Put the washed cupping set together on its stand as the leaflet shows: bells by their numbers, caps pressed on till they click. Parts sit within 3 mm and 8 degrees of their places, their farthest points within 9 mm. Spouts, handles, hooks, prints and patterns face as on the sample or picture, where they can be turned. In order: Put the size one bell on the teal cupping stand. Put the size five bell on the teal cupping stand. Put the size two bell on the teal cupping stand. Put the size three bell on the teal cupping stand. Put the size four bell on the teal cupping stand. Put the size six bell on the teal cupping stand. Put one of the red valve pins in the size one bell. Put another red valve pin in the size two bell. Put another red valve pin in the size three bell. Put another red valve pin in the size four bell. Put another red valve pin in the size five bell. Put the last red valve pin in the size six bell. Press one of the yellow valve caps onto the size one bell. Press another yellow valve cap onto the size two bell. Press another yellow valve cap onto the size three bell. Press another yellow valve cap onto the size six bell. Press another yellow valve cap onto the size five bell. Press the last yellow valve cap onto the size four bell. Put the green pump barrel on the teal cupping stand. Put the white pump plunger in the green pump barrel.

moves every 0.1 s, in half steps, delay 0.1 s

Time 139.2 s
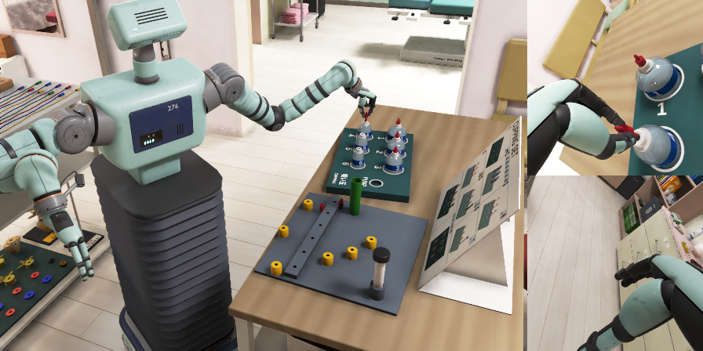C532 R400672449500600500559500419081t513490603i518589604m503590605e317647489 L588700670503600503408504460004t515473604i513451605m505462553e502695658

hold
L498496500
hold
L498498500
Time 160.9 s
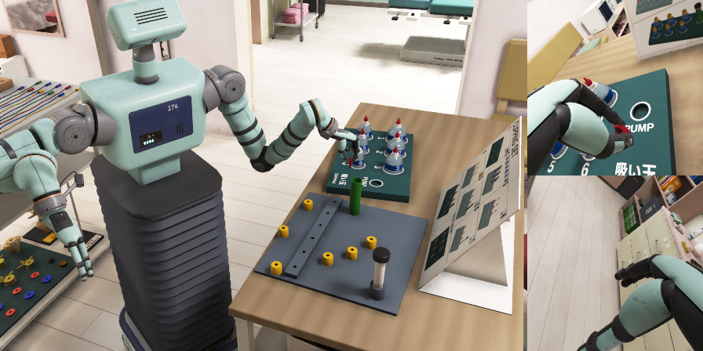C532 R399672449500600500559500419081t513490603i518589604m503590605e317647489 L563700593515597483406509468003t513472604i513450605m505462553e494714623

L529476586501502496500e510482561
L525482575e505482556
L520488561502502498500e501484547
L516492552
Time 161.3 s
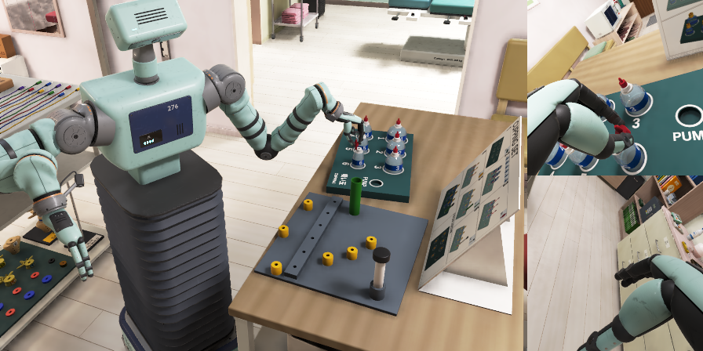C532 R399672449500600500559500419081t513490603i518589604m503590605e317647489 L569695612517597484405511470003t513472604i513450605m505462553e496710636

L512500538502500498500
L507506523
L502504512
hold
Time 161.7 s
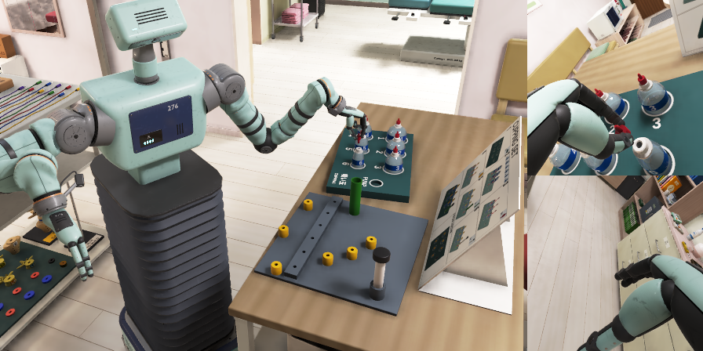C532 R400672449500600500559500419081t513490603i518589604m503590605e317647489 L573696620518597485405513471003t513472604i513450605m505462553e495708642

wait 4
L498498500
hold
L498498500
hold
